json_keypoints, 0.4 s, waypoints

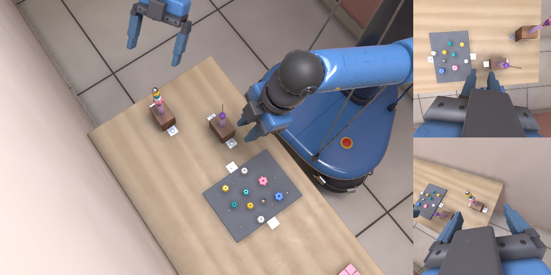R 588 -249 193, 62 30 -72, 43 -90 0, 94. L 540 2 137, 33 -12 -94, -35 -94 0, 28. Base. Camera 795 181 1002, -19 -25 -95, -76 66 -2
{"right": {"points": [512.9, -284.0, 280.4, 563.3, -197.1, 193.5, 612.0, -300.1, 193.4]}, "left": {"points": [500.8, 17.3, 249.5, 531.9, -19.9, 137.1, 548.5, 24.8, 137.1]}, "base": [0.0, 0.0, 0.000]}

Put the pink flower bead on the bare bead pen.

{"right": {"points": [512.6, -283.9, 280.5, 563.0, -197.0, 193.6, 611.8, -300.0, 193.6]}, "left": {"points": [531.4, 87.5, 168.3, 572.9, 65.1, 54.9, 568.7, 116.6, 55.0]}, "base": [0.0, -0.1, 0.000]}
